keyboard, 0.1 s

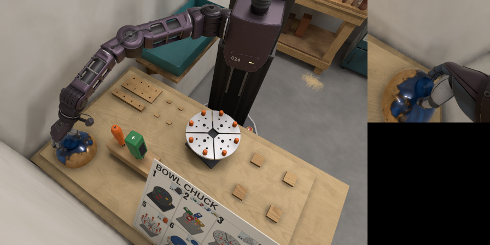R -396 778 375, 0 100 0, -76 0 -65, 44, tips 13 9 105, 20 65 105, 5 65 105, -8 34 52, -18 34 47. Base. Camera 854, 1 86 51, 100 -2 0

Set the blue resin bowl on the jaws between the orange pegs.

> r11 s1 x15
